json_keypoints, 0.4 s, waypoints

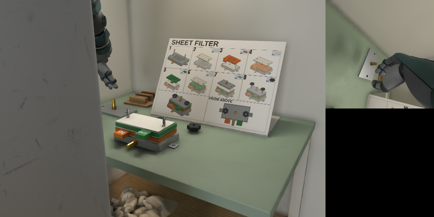R 460 -500 128, -26 -35 -90, 95 -27 -17, 22, tips 15 29 123, 23 66 125, 6 67 125. Base. Camera -379 14 361, 71 -63 -32, -67 -75 -2
{"arm": {"points": [491.1, -458.0, 236.2, 439.9, -493.9, 131.6, 480.0, -505.1, 124.4], "thumb": [15.4, 29.4, 123.3], "index": [23.3, 66.4, 124.8], "middle": [6.5, 67.0, 124.5]}, "base": [0.0, 0.0, 0.000]}

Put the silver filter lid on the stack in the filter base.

{"arm": {"points": [540.5, -530.4, 211.0, 513.2, -522.0, 92.1, 549.0, -553.8, 91.2], "thumb": [15.4, 25.8, 124.5], "index": [23.6, 68.0, 125.3], "middle": [6.5, 68.6, 125.2]}, "base": [0.0, 0.0, -0.001]}
